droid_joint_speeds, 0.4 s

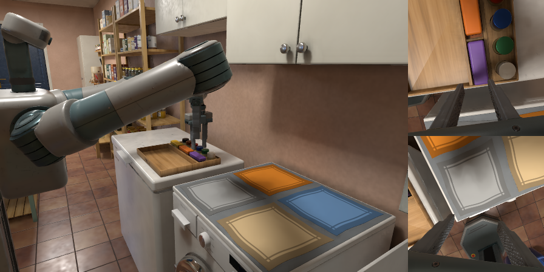R joints 120 38 -101 104 -66 91 -79, 561 -186 258, -1 1 -100, -60 -80 0, 90. L joints 99 12 -101 66 -78 86 137, 728 51 111, 0 0 -100, 100 -9 0, 49. Torso joints 662. Base. Camera 41 -971 505, 55 79 -27, 82 -57 0

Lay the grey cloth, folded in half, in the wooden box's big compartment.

[-0.09, 0.14, -0.14, -0.04, -0.16, -0.10, 0.45, 0.39, 0.00, -0.17, 0.01, 0.03, 0.01, -0.01, 0.20, 0.61, 0.000, 0.000, 0.000, 0.000]
